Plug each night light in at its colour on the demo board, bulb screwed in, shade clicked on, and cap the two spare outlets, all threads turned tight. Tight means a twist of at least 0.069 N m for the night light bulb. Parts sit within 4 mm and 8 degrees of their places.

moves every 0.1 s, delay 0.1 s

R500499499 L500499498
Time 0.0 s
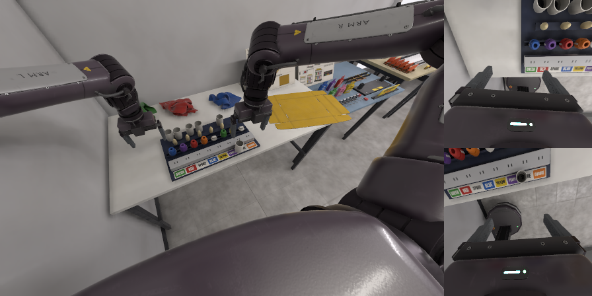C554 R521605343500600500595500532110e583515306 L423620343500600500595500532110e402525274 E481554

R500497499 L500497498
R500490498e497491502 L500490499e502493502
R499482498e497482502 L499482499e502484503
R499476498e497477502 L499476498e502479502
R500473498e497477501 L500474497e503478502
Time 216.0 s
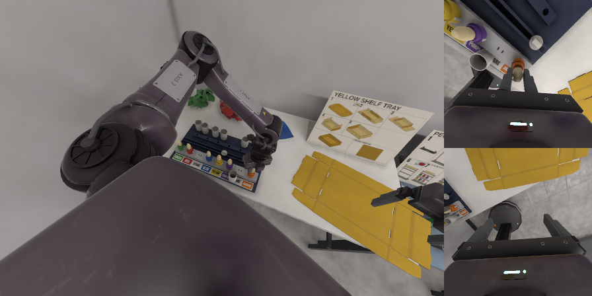C557 R608604260500600500572500430110e605515188 L532664321500600500598500520030e479548345 E544557

L499500499
L499500499500490500500
L499500499500468500500
L499500499500450500500
L498500499500443500500
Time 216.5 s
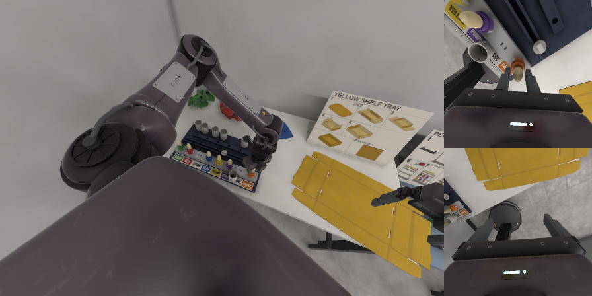C557 R608604260500600500572500430110e605515188 L532664321500600500586500551031e478550345 E544557

L499499500500442500500
L499499500500442500500
L499500499501442500500e496511500
L499500499501442500500
L500499499500443500500
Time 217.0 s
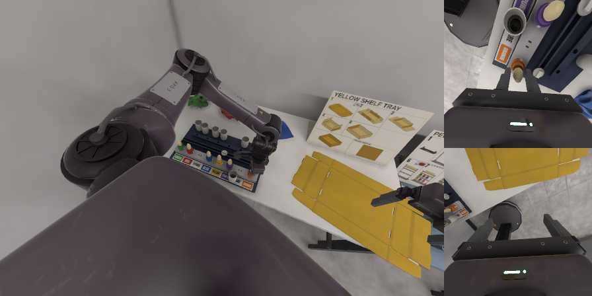C557 R608604260500600500572500430110e605515187 L532664321500600500482500598031e473559346 E544557

L499499499500443500500
L498500500500442500500
L499500500500442500500e497509499
L499500499500443500500
L500499499501443500500
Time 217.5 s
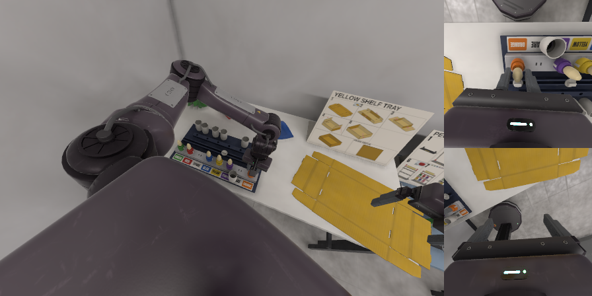C557 R608604260500600500572500430110e605515187 L533664321500600500408500539031e470564345 E544557

L499499499500442500500
L499499500500442500500
L499500500500442500500e499508498
L499500499500442500500e502499500
L499499499500443500500
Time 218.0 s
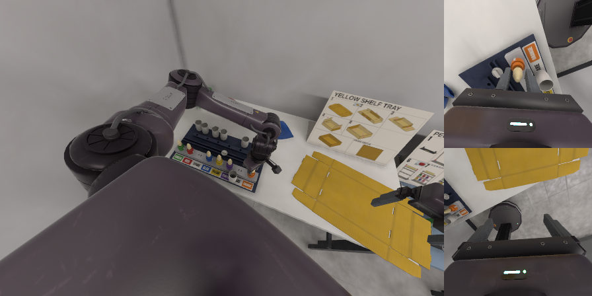C557 R608604260500600500572500430110e605515187 L532664321500600500432500426031e467569345 E544557

L499499499500443500500e501503499
L499500499500445500500e503499500
L500499500500454500500
L499499500500467500469e502502499
L498500499500483500500
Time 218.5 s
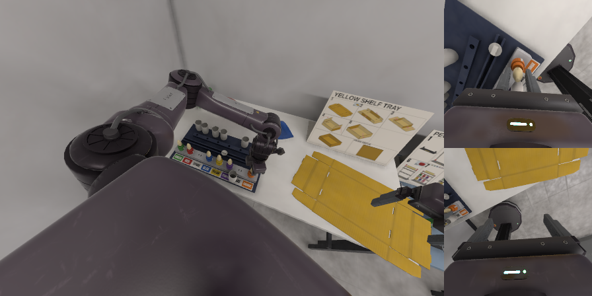C557 R608604260500600500572500430110e605515188 L532664321500600500517500401031e467570344 E544557

hold
hold
hold
hold
hold
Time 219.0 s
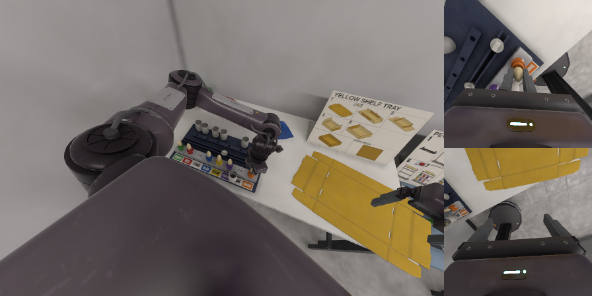C557 R608604260500600500572500430110e605515188 L532664321500600500521500402019e467570344 E544557

hold
L500499499500509500500
L500499499500532500500
L500499499500551500500
L499499499500557500500e506489502
L499499499500557500500
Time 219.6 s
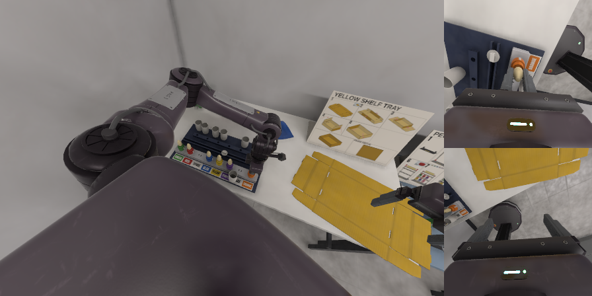C557 R608604260500600500572500430110e605515187 L532664321500600500456500410019e469567345 E544557

L499499499500557500500
L499499499500558500500e507489501
L499499499500558500500
L499499498500558500500
L499499498499558500500e508489500
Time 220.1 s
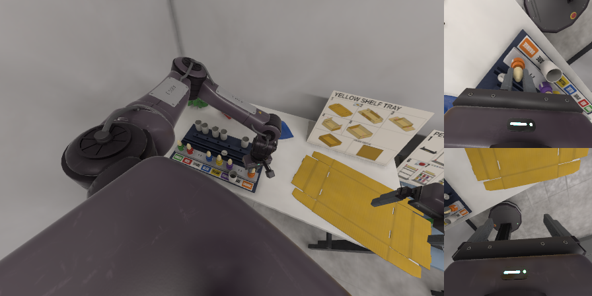C557 R608604260500600500572500430110e605515187 L532664321500600501401500488019e471562345 E544557

L499499498499558500500
L499499498500558500500e508487500
L499499498500558500500
L498499499499557500500
L498499499499557500500e510486498
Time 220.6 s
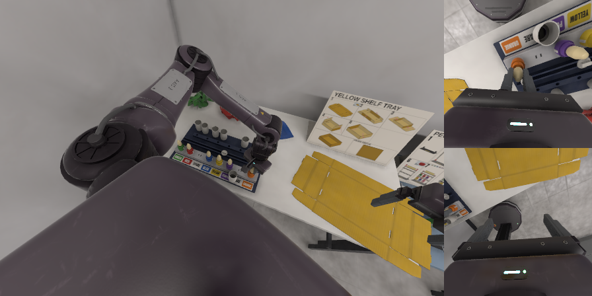C557 R608604259500600500572500430110e605515187 L532664321500600501445499584019e475556345 E544557

L498500499500558500500
Re500499503 L498500499500558501500e506496499
L498500499500558501500
L498500499499558500500e503499500
Re501502503 L498499499499557500500e500503500
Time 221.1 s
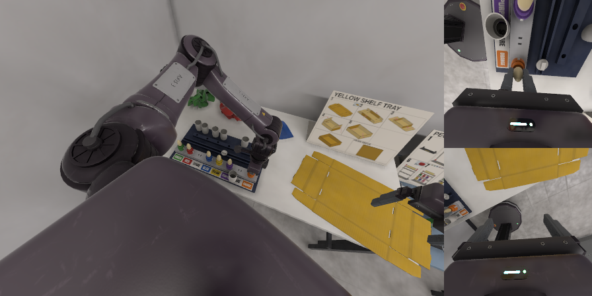C557 R608604260500600500572500430110e604515187 L532664321500600500559500580019e478550345 E544557

Re501500503 L498499500500554501500e500504500
L498499500500545501500
L498499500500532500500
L499499500500516500500
hold
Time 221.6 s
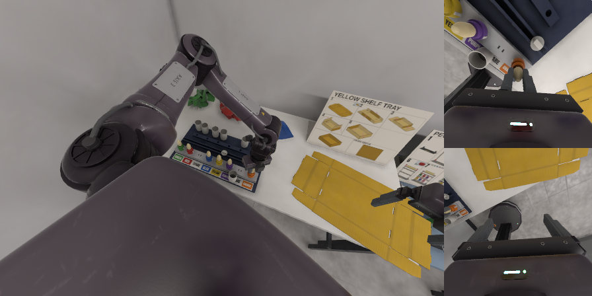C557 R608604260500600500572500430110e605515188 L532664321500600500598500522019e478550345 E544557

hold
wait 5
L499499501500500500512
hold
hold
hold
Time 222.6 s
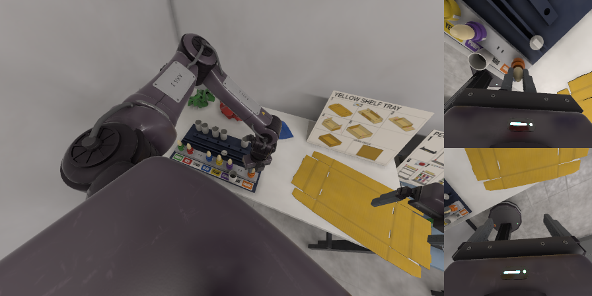C557 R608604260500600500572500430110e605515188 L532664321500600499598500522019e478550345 E544557

hold
hold
L499499499501491500500
L499499498501468500500
L499500499500449500500
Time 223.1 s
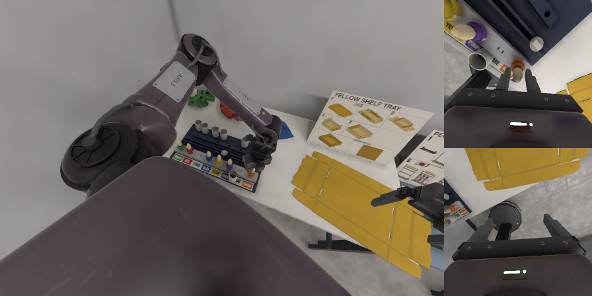C557 R608604260500600500572500430110e605515187 L533664321500600500596500527031e478550345 E544557

L499500500500443500500
L498500500500443500500
L498500499500442500500e496511500
L499499499500442500500
L500499499500442500500
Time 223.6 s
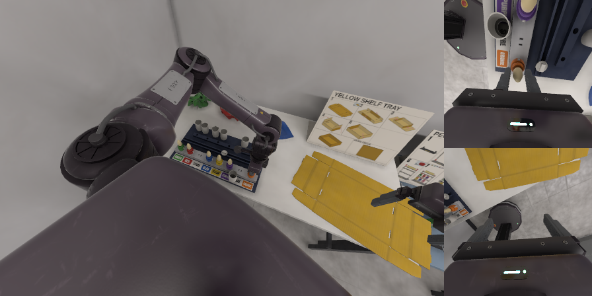C557 R608604260500600500572500430110e605515187 L532664321500600500514500599031e473558346 E544557

L499500499500442500500
L499500500500443500500
L499499500501443500500
L499499499501442500500e497509499
L499500499500442500500
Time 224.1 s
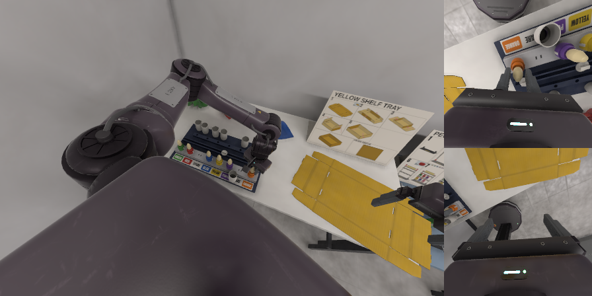C557 R608604260500600500572500430110e605515187 L532664321500600500418500557031e470565345 E544557

L499500499500443500500
L499499499500442500500
L499499500500442500500
L499500500500442500500e499507498
L499500500500443500500e503498500
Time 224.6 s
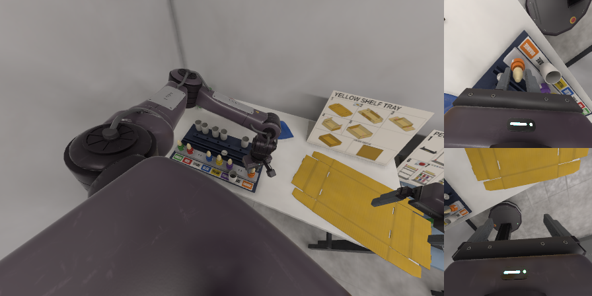C557 R608604260500600500572500430110e605515188 L532664321500600500413500451031e467570344 E544557

L500499499500442500500
L500499499500442500500e502502499
L499500499500446500500e503498500
L499499499500454500500
L499499500500467500469
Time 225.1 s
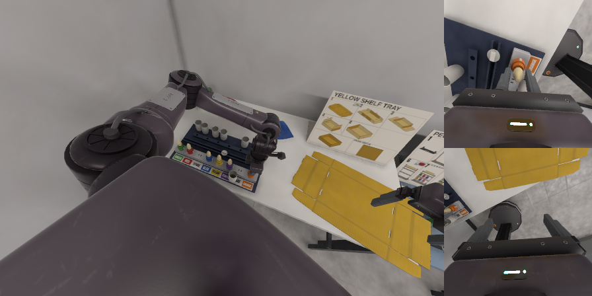C557 R608604260500600500572500430110e605515188 L533665321500600500491500400031e467570344 E544557

L499499500500483500500
hold
hold
hold
hold
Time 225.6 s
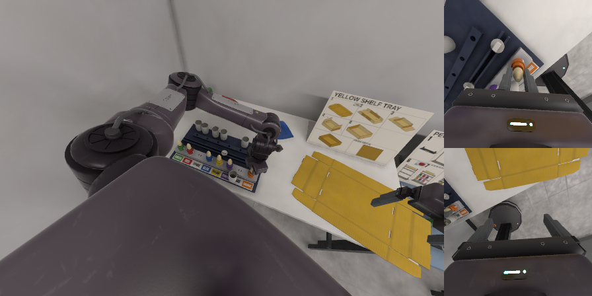C557 R608604260500600500572500430110e605515188 L533664321500600500522500403020e467571344 E544557

L499500499500509500500
L499500499500532500500e506494501
L499500499500551500500
L499500500500557500500
L499500500500558500500e506489502
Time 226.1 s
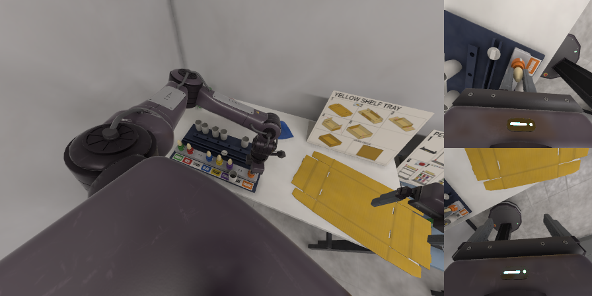C557 R608604260500600500572500430110e605515188 L533664321500600500468500405019e468568345 E544557

L499500500500558500500
L499500500501558500500
L499500500501558500500e508488501
L499500500500557500500
L499500500500557500500
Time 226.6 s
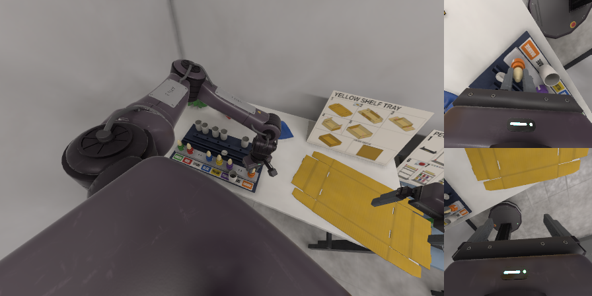C557 R608604260500600500572500430110e605515188 L533664321500600500401500486019e471562346 E544557

L499500500501558500500
L499500500501558500500e509487500
L499500500500558500500
L499500500500558500500
L499500500500557499500e511486498
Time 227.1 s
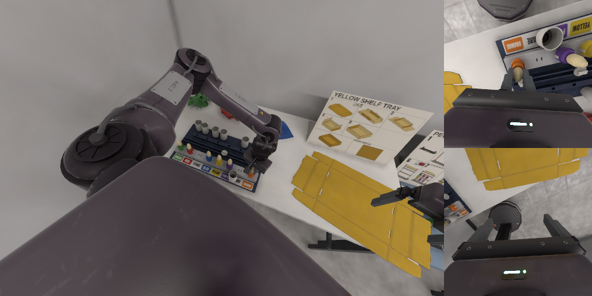C557 R608604260500600500572500430110e605515188 L533665321499600499444500583019e475555346 E544557

L499500500500557499500
Re500500502 L499500500501558499500e506493499
Re500501503 L499500500501558500500e504498499
Re500500503 L499500500500558500500e501502500
Re500499503 L499500500500558500500e501501500
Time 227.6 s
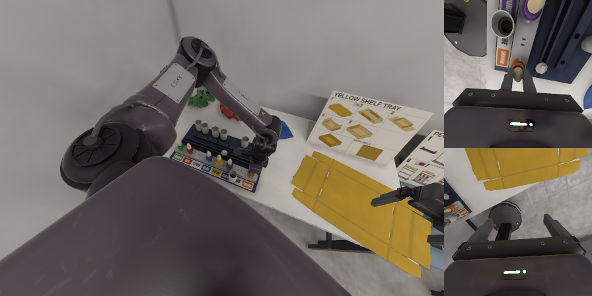C557 R608604260500600500572500430110e605515188 L532665321500600500549500587019e477551345 E544557

Re500499503 L499500500500554499500e500502500
L499500500500545500500
L499500500500532500500
L499500500500515500500
hold
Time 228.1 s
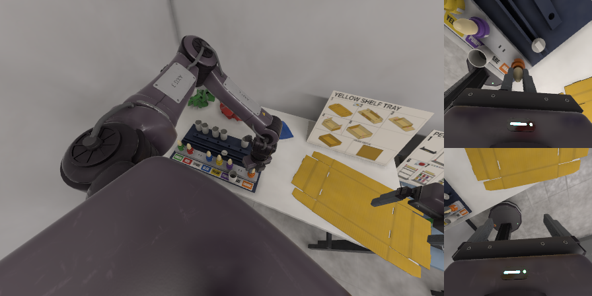C557 R608604260500600500572500430110e605515188 L532665321500600500596500527019e478550345 E544557

hold
L499500500500500499512
hold
hold
hold
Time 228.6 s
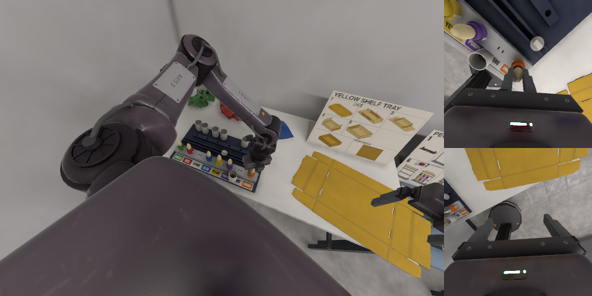C557 R608604260500600500572500430110e605515188 L532665321500600500597500524020e478550345 E544557

hold
L499499499
L499499499500491500500
L499499499500468500500
L499500499500450500500
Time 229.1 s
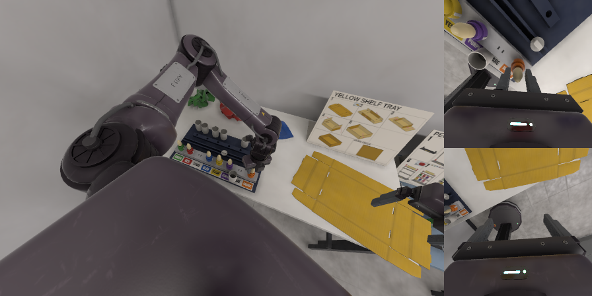C557 R608604260500600500572500430110e605515188 L532665321500600500596500529031e478550345 E544557

L499500500500443500500
L499499500500442500500
L499499499500442500500
L499500499500443500500
L499500500500443500500
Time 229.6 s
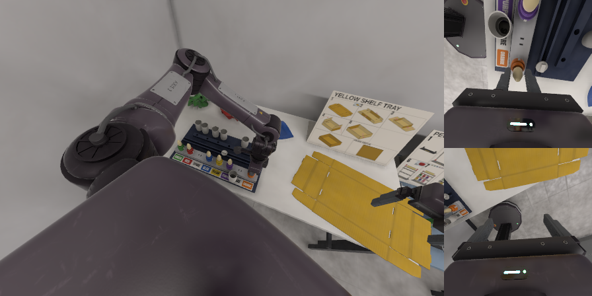C557 R608604260500600500572500430110e605515187 L532665321500600500512500599031e472560346 E544557

L499499500500442500500e497510499
L499499500500442500500
L499500499500442500500
L499500499500442501500
L500499499500443501500
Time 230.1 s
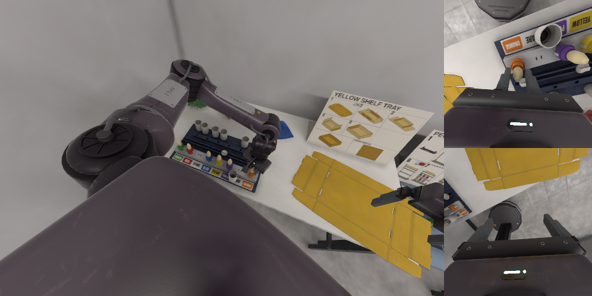C557 R608604260500600500572500430110e605515188 L532665321500600500416500555031e469566345 E544557

L499499499500443500500e499508498
L499500500501442500500
L499500499500442500500
L499499499500442500500e499507498
L499499500500442500500e502499500
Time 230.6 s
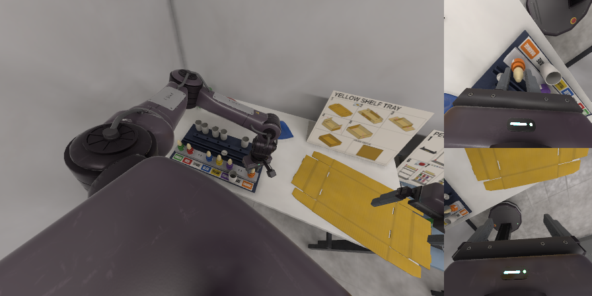C557 R608604260500600500572500430110e605515188 L533665321500600500408500460031e467570344 E544557

L500500499500443500500
L499500499500443500500e502500500
L499499499500445500500
L499499500500454500500e501502499
L498500500500467500469
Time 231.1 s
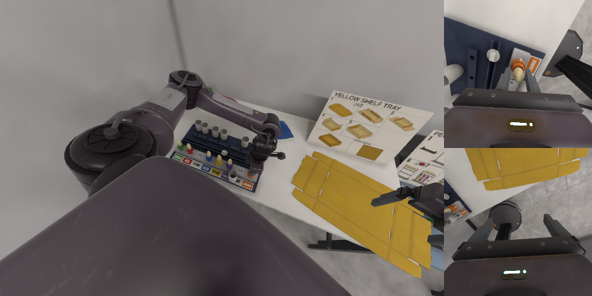C557 R608604260500600500572500430110e605515188 L533665321500600500493500400031e467571344 E544557

L499499500500483500500
hold
hold
hold
hold
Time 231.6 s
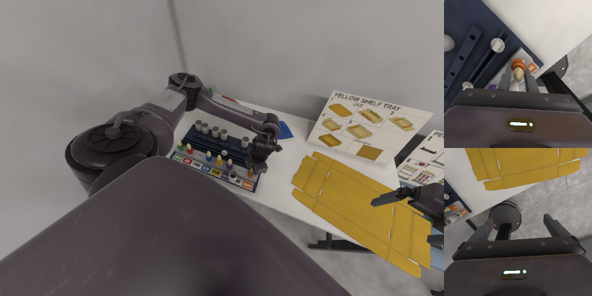C557 R608604260500600500572500430110e605515188 L532665321500600500524500403020e467572344 E544557

hold
hold
L499500500500509500500
L499500500500532500500
L499500500500551500500
L499500500500556500500e507490502
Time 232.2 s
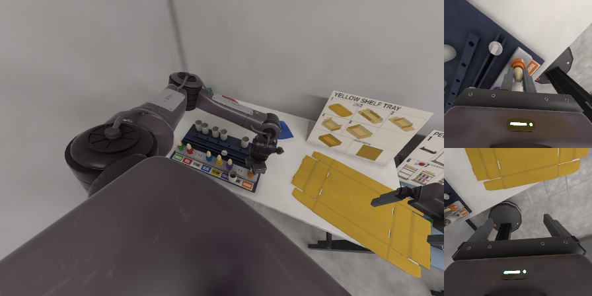C557 R608604260500600500572500430110e605515188 L532665321500600500501500400019e467571344 E544557

L499500500500557500500
L499500500500558500500
L499500499500558500500e506488502
L499500499500558500500
L499500500500558500500
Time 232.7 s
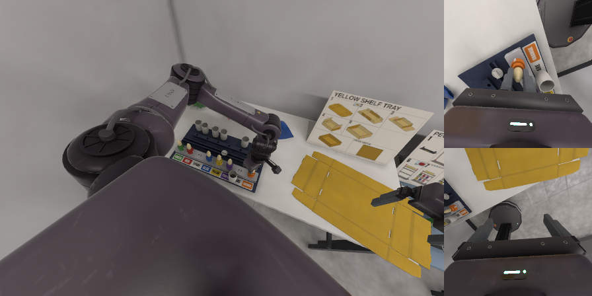C557 R608604260500600500572500430110e605515188 L533665321500600500412500453019e470565345 E544557

L499500500500558500500
L499500500500557500500e507487501
L499500500500557500500
L499500500500558500500
L499500500501558500500e508487500
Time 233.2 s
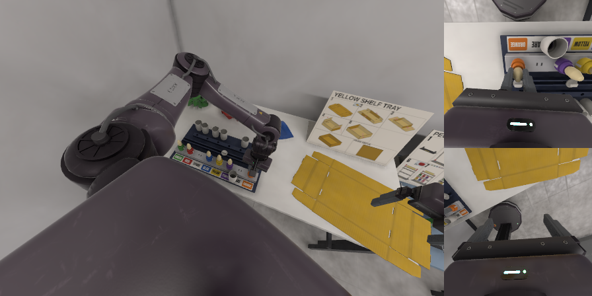C557 R608604260500600500572500430110e605515188 L533665321500600499426500567019e474558346 E544557

L499500500501558500500
L499500500500558500500
L499500500500558500500
Re500500504 L499500500500557500500e506493499
Re500500504 L499500500500557499500e504497499
